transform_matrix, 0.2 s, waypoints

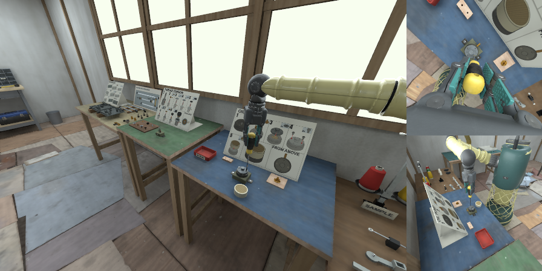R 743 -180 224, -1 0 -100, -6 -100 0, 31. Base. Camera 142 3 552, 89 4 -46, 5 -100 0
matrix: 0.998 -0.055 -0.008 0.743 -0.055 -0.998 0.002 -0.180 -0.008 -0.002 -1.000 0.224; gripper: 0.031
base: 0.000 0.000 0.000

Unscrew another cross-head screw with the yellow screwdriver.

matrix: 0.902 -0.431 -0.007 0.744 -0.431 -0.902 0.005 -0.181 -0.008 -0.002 -1.000 0.227; gripper: 0.022
